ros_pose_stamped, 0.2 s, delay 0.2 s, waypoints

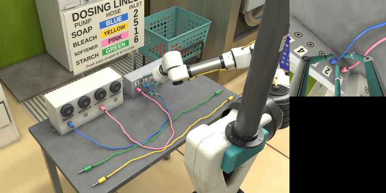R 706 -268 52, 56 3 -83, -23 97 -12, 34, tips 0 -23 200, 22 12 199, -20 11 199. Base. Camera -304 490 1024, 63 -46 -63, -59 -81 0
pose: {position: {x: 0.7061, y: -0.2678, z: 0.0522}, orientation: {x: -0.130, y: 0.947, z: -0.025, w: 0.292}}
gripper: {position: 0.0342}
thumb: {thumb_x: 0.0000, thumb_y: -0.0229, thumb_z: 0.1995}
index: {index_x: 0.0215, index_y: 0.0117, index_z: 0.1992}
middle: {middle_x: -0.0202, middle_y: 0.0112, middle_z: 0.1991}
base: {forward: 0.0000, left: 0.0000, turn_left: 0.000}

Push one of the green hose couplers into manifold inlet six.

pose: {position: {x: 0.7064, y: -0.2682, z: 0.0520}, orientation: {x: -0.129, y: 0.946, z: -0.023, w: 0.296}}
gripper: {position: 0.0320}
thumb: {thumb_x: 0.0000, thumb_y: -0.0222, thumb_z: 0.1997}
index: {index_x: 0.0188, index_y: 0.0114, index_z: 0.1991}
middle: {middle_x: -0.0196, middle_y: 0.0111, middle_z: 0.1996}
base: {forward: 0.0000, left: 0.0003, turn_left: 0.000}
